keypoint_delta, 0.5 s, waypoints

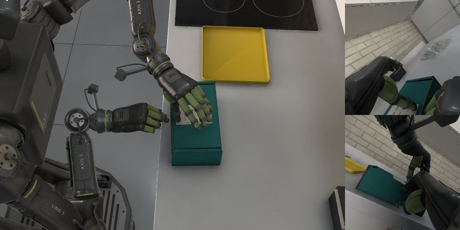R -29 979 683, 76 64 11, 65 -76 -6, 7, tips 15 31 124, 15 62 125, 6 44 74, -10 40 66, -21 39 60. L 44 901 632, 39 76 -53, -44 65 62, 96, tips 17 11 122, 21 -104 125, 4 -106 125, -13 -107 121, -28 -103 103. Base. Camera 1023, 0 81 59, 100 0 0

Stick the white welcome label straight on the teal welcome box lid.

R498493500497504497503497495t500500500i500500500m500500501r501500500l500500500 L499475507500500498501500499t502504500i500498500m500500500r500500501l500499499 B500500500
